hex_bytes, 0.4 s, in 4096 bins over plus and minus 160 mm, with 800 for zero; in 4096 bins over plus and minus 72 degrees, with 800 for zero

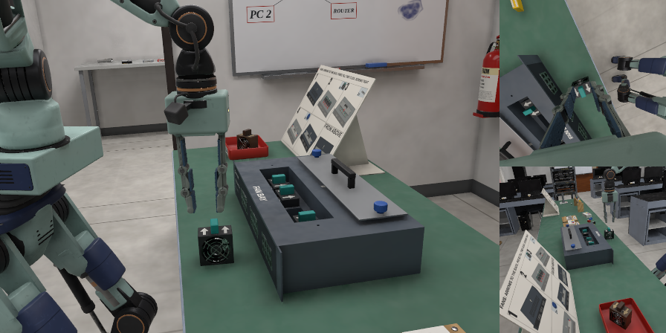R -88 286 693, 0 100 0, -100 0 2, 36. Camera 332, -1 32 95, 100 4 0

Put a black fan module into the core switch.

76C7E080C7FF7FE7D3BCA
